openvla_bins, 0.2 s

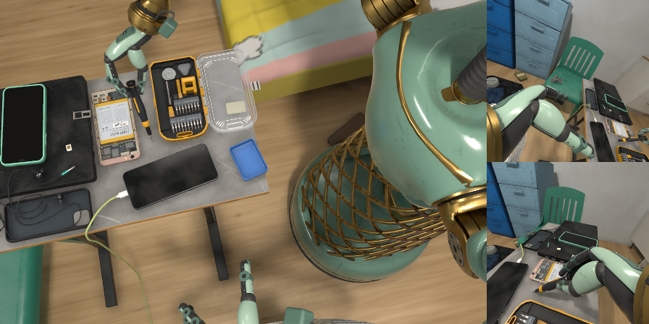R -193 -127 844, 13 80 59, -99 12 5, 8, tips 13 29 104, 20 48 105, 5 51 105. L -35 165 620, -38 -64 67, 78 -61 -14, 81, tips 13 10 103, 18 -89 104, 3 -89 105. Camera 853, 0 -30 -95

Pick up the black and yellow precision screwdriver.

128 134 120 153 136 134 14 128 128 128 128 128 128 128 128 128 128 128 128 128 128 128 255 128 128 128 128 128 128 128 128 128
